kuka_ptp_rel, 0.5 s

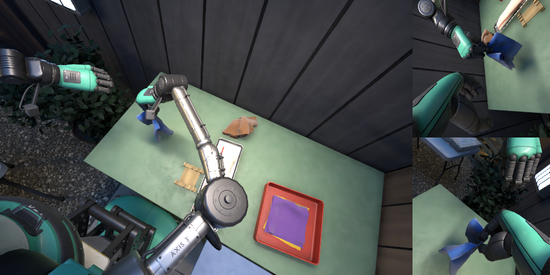R joints 81 27 -78 82 103 -66 -45, 499 17 963, -1 -1 -100, -6 100 -1, 0, tips 6 40 123, 18 48 125, 7 45 63, -10 43 56, -22 42 51. L joints 50 71 -42 131 63 -61 -15, 468 196 1029, 43 23 -87, -47 88 0, 52, tips 15 -13 125, 21 -80 125, 4 -81 125, -12 -81 122, -27 -82 109. Torso joints 286. Base. Camera 238 -305 1560, 41 15 -90, 45 -89 5

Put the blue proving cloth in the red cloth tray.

R: PTP_REL {A1 -0.14, A2 4.00, A3 0.23, A4 4.75, A5 -1.09, A6 1.18, A7 3.89}
L: PTP_REL {A1 0.03, A2 -0.04, A3 0.00, A4 0.07, A5 -0.07, A6 -0.08, A7 0.08}
L: GRIP(52.2)
